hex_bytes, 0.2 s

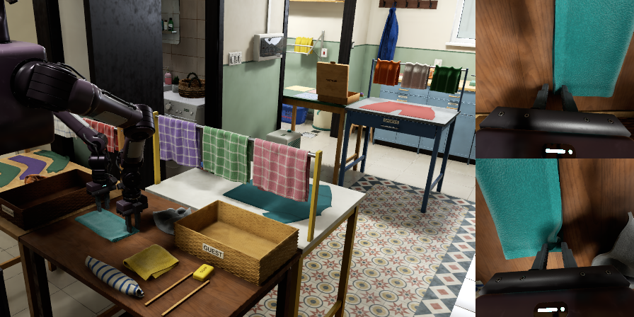R -375 818 1439, -1 100 0, 68 1 73, 26. L -539 819 1601, 0 100 0, -68 0 -73, 25. Base. Camera 839, 1 34 94, 100 -3 0

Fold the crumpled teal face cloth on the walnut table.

800800800800800800C33800800800800800800C4D800800800
